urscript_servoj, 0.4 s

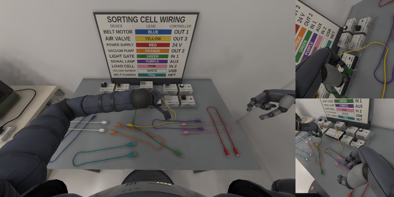R joints 43 107 -55 100 151 -72 -18, 340 -412 1077, -40 64 -65, 91 36 -22, 16, tips 15 25 124, 15 68 125, 7 43 74, -10 40 66, -22 39 59. L joints 63 21 -77 119 29 -88 48, 463 -31 954, 17 12 -98, -80 60 -7, 1, tips 16 -36 124, 16 -59 125, 7 -45 63, -10 -43 56, -22 -42 51. Torso joints 711. Base. Head 0 50. Camera 127 0 1418, 64 0 -77, 0 -100 0
servoj([0.7490, 1.8674, -0.9522, 1.7539, 2.6438, -1.2525, -0.3060]) # right
rq_move(213) # right
set_thumb([0.015, 0.025, 0.124]) # right
set_index([0.015, 0.068, 0.125]) # right
set_middle([0.007, 0.043, 0.074]) # right
set_ring([-0.010, 0.040, 0.066]) # right
set_little([-0.022, 0.039, 0.059]) # right
servoj([1.0950, 0.3596, -1.3432, 2.0848, 0.5145, -1.5326, 0.8426]) # left
rq_move(252) # left
set_thumb([0.016, -0.036, 0.124]) # left
set_index([0.016, -0.059, 0.125]) # left
set_middle([0.007, -0.045, 0.063]) # left
set_ring([-0.010, -0.043, 0.056]) # left
set_little([-0.022, -0.042, 0.051]) # left
set_torso([0.711])
set_base([0.000, 0.000, 0.0000])
set_head([0.0001, 0.8811])

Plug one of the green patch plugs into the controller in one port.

set_middle([0.007, 0.044, 0.074]) # right
set_little([-0.021, 0.039, 0.059]) # right
servoj([1.2062, 0.4381, -1.5127, 2.0050, 0.3028, -1.5343, 0.6752]) # left
rq_move(254) # left
set_thumb([0.017, -0.042, 0.122]) # left
set_index([0.017, -0.052, 0.123]) # left
set_middle([0.007, -0.045, 0.064]) # left
set_little([-0.021, -0.042, 0.051]) # left
